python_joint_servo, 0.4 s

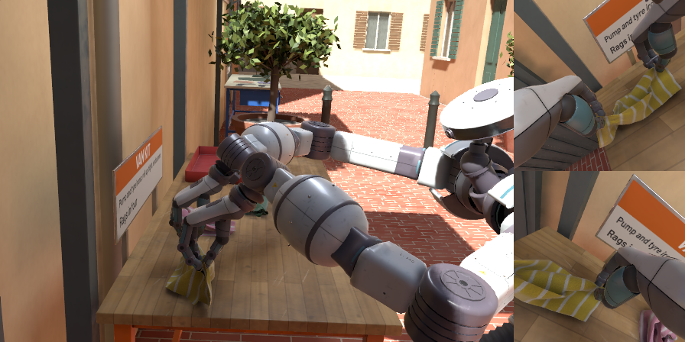R joints 134 25 -91 86 64 -76 64, 906 4 933, -1 0 -100, 100 0 -1, 0, tips 22 51 151, 29 70 154, 6 70 153. L joints 121 50 -70 103 60 -77 46, 854 213 961, 8 0 -100, -99 9 -8, 0, tips 22 -52 151, 30 -70 154, 6 -68 153. Torso joints 266. Base. Camera 758 1289 1459, -1 -97 -26, -100 0 4
right.servo_j([2.342, 0.441, -1.582, 1.497, 1.122, -1.324, 1.117])
right.gripper.move(0.000)
right.move_thumb(0.022, 0.051, 0.151)
right.move_index(0.029, 0.070, 0.154)
right.move_middle(0.006, 0.070, 0.153)
left.servo_j([2.110, 0.873, -1.215, 1.796, 1.039, -1.350, 0.799])
left.gripper.move(0.000)
left.move_thumb(0.022, -0.052, 0.151)
left.move_index(0.030, -0.070, 0.154)
left.move_middle(0.006, -0.068, 0.153)
torso.move(0.266)
base.move(0.000, 0.000, 0.000)

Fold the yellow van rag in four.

right.servo_j([2.391, 0.475, -1.565, 1.552, 1.129, -1.355, 1.126])
right.move_thumb(0.023, 0.063, 0.147)
right.move_index(0.030, 0.060, 0.150)
right.move_middle(0.006, 0.068, 0.152)
left.servo_j([2.133, 0.867, -1.206, 1.825, 1.028, -1.387, 0.845])
left.move_thumb(0.023, -0.063, 0.147)
left.move_index(0.030, -0.061, 0.151)
left.move_middle(0.007, -0.067, 0.152)
